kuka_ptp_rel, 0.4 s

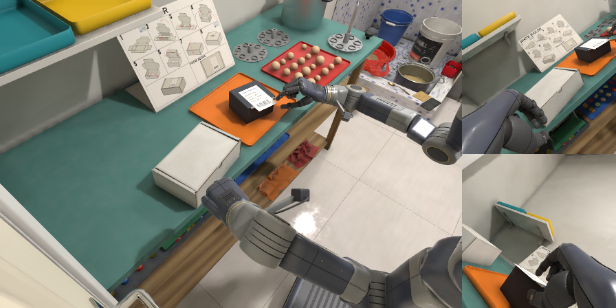R joints 87 22 -72 74 124 -53 -105, 545 -273 902, 72 45 -53, 45 28 85, 13, tips 15 27 124, 15 66 125, 6 44 75, -10 40 66, -22 39 60. L joints -14 12 33 116 32 -88 -31, 470 177 953, 18 -23 -96, -89 37 -26, 9, tips 15 -35 124, 23 -59 126, 6 -59 125, -10 -41 66, -21 -39 60. Torso joints 605. Base. Camera 288 479 1544, 33 -56 -76, -85 -53 2

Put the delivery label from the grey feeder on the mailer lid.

R: PTP_REL {A1 -6.76, A2 1.38, A3 2.82, A4 -1.98, A5 2.34, A6 3.08, A7 -1.41}
R: GRIP(13.0)
L: GRIP(8.4)
